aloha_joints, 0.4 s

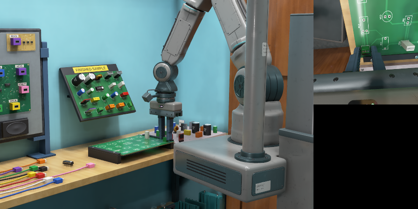R joints 10 29 22 129 -25 26 -73, 437 57 38, -1 0 -100, 97 25 -1, 22. Torso joints 510. Base. Camera -937 1014 407, 82 -55 -15, -56 -83 0
[0.180, 0.509, 0.381, 2.255, -0.433, 0.452, -1.272, 0.20, 0.510, 0.000, 0.000, 0.000]

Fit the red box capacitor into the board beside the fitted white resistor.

[0.217, 0.470, 0.421, 2.246, -0.397, 0.502, -1.308, 0.20, 0.510, 0.000, 0.000, 0.000]
